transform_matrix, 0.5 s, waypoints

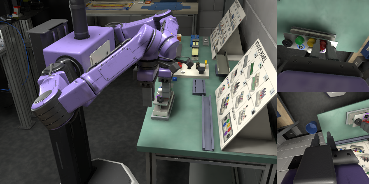R 421 -259 182, 0 0 -100, -6 100 0, 28. L 433 -55 97, 0 0 -100, 7 -100 0, 23. Camera 662 -1039 672, -29 82 -49, 95 31 -4
right matrix: -0.998 -0.062 -0.001 0.421 -0.062 0.998 0.001 -0.259 0.001 0.002 -1.000 0.182; gripper: 0.028
left matrix: 0.998 0.068 0.002 0.433 0.068 -0.998 0.003 -0.055 0.002 -0.003 -1.000 0.097; gripper: 0.023

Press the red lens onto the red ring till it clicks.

right matrix: -0.998 -0.062 -0.001 0.421 -0.062 0.998 0.001 -0.259 0.001 0.001 -1.000 0.182
left matrix: 0.998 0.068 0.002 0.434 0.068 -0.998 0.003 -0.055 0.002 -0.003 -1.000 0.086; gripper: 0.012
